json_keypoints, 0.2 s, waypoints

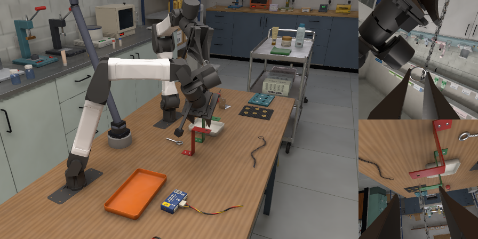R 370 28 176, -5 68 -73, -100 -8 -1, 60. L 349 85 383, 76 -54 -35, 54 83 -12, 23. Camera 826 -875 677, -47 77 -43, 86 51 -1
{"right": {"points": [375.9, -53.0, 264.0, 410.0, 31.4, 176.1, 330.5, 25.3, 175.6]}, "left": {"points": [257.4, 149.9, 423.9, 360.9, 102.6, 379.8, 337.4, 66.4, 385.2]}}

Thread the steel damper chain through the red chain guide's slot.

{"right": {"points": [375.8, -53.1, 263.8, 410.0, 31.3, 176.1, 330.5, 25.3, 175.6]}, "left": {"points": [258.6, 149.1, 418.7, 359.3, 97.7, 375.1, 341.2, 69.8, 379.2]}}
